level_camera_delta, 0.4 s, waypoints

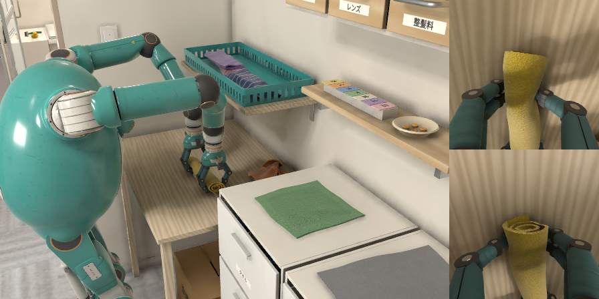R -58 849 1463, -2 100 2, -92 -1 -38, 48, tips 0 -33 145, 12 32 147, -12 32 147. L -129 850 1601, 1 100 -3, 92 0 40, 24, tips 0 19 143, 12 -22 145, -12 -22 145. Base. Camera 868, -1 43 90, 100 3 0

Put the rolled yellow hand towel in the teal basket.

R499500500500500500484t500512497i500490498m500491498 L500500500500500500507t500506503i500497501m500497501 B500500500
